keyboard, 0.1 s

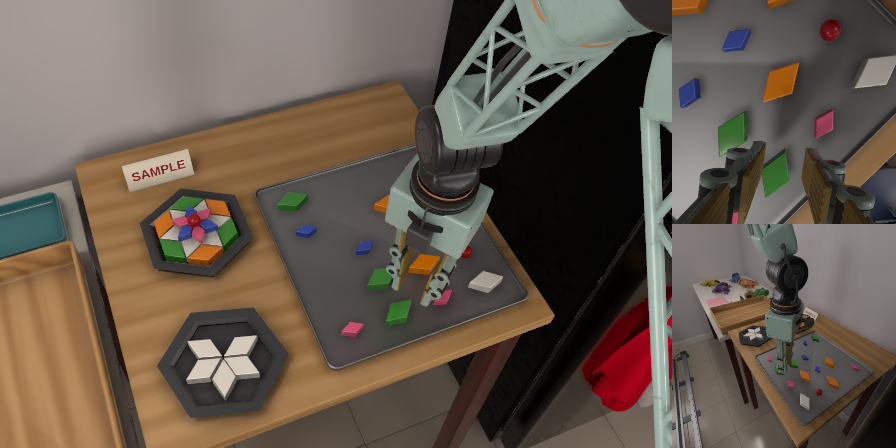R 165 952 583, -2 100 0, 85 2 -53, 40. Camera 1026, 3 81 59, 100 -4 0

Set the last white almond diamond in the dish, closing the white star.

> d22 f1 w7 e1
